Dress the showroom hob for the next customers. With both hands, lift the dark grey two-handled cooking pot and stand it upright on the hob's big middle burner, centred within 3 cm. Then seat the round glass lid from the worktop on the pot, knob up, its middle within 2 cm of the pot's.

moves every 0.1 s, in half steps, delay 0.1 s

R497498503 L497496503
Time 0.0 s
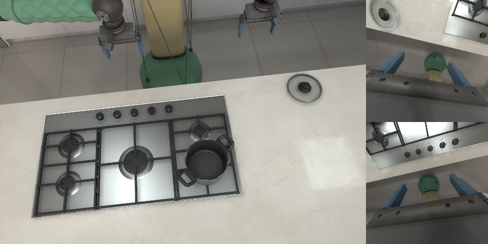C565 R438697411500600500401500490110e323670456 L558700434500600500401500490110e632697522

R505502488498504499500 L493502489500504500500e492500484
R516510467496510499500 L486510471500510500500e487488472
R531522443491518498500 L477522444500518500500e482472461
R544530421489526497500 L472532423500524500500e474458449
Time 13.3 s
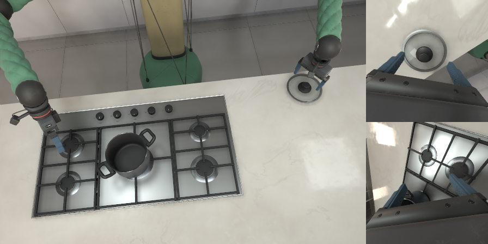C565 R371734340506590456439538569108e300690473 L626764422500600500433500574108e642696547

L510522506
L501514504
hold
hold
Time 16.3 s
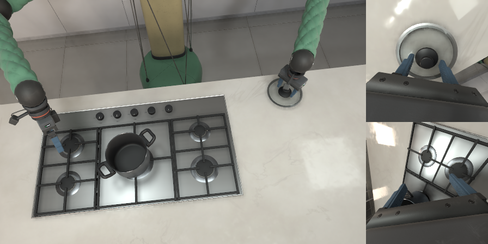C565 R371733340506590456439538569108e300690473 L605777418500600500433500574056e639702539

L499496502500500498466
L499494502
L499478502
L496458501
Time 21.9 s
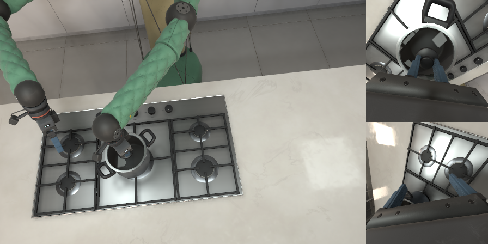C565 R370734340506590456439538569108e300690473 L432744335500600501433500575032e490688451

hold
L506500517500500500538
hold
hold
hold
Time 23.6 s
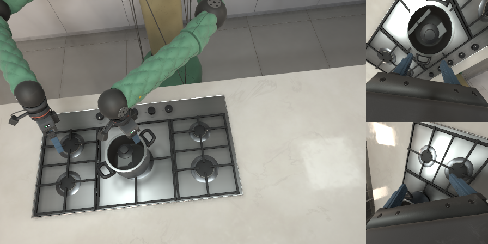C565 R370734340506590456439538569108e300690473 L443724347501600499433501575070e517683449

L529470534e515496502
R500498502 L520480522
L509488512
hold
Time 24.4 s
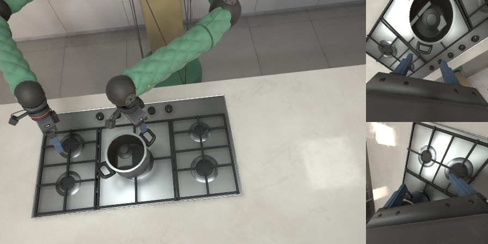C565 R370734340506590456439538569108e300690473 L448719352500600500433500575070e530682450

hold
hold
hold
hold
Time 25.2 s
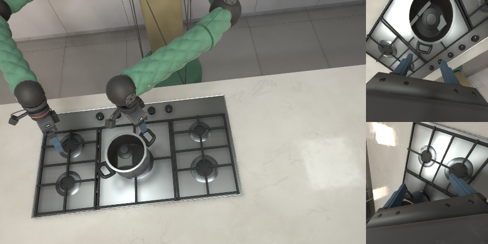C565 R370734340506590456439538569108e300690473 L448719353500600500433500575070e530682450

done
